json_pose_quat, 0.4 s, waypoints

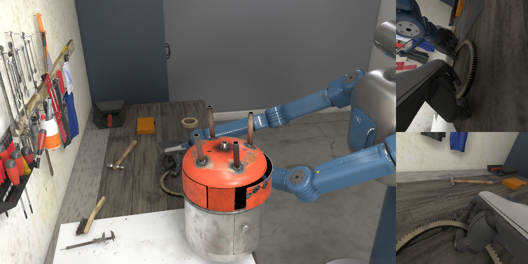R 961 -522 1, 34 29 -89, 69 -72 3, 24, tips 23 35 154, 24 98 157, 9 62 105, -14 57 94, -30 55 85. L 788 -335 6, 45 30 -84, -69 72 -11, 24, tips 24 -35 155, 24 -98 156, 9 -62 105, -14 -57 94, -30 -55 85. Camera 966 1280 1218, -9 -88 -47, -99 11 -3
{"right": {"position": [0.961, -0.522, 0.001], "rotation": [0.070, -0.902, -0.365, -0.218], "gripper": 0.024, "thumb": [0.023, 0.035, 0.154], "index": [0.024, 0.098, 0.157], "middle": [0.009, 0.062, 0.105], "ring": [-0.014, 0.057, 0.094], "little": [-0.030, 0.055, 0.085]}, "left": {"position": [0.788, -0.335, 0.006], "rotation": [0.279, -0.373, 0.883, 0.054], "gripper": 0.024, "thumb": [0.024, -0.035, 0.155], "index": [0.024, -0.098, 0.156], "middle": [0.009, -0.062, 0.105], "ring": [-0.014, -0.057, 0.094], "little": [-0.030, -0.055, 0.085]}}

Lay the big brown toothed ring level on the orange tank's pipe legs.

{"right": {"position": [0.961, -0.522, -0.007], "rotation": [0.068, -0.903, -0.364, -0.219], "index": [0.024, 0.099, 0.156]}, "left": {"position": [0.788, -0.335, 0.000], "rotation": [0.277, -0.373, 0.884, 0.053], "gripper": 0.025, "thumb": [0.024, -0.035, 0.154], "middle": [0.009, -0.062, 0.106]}}
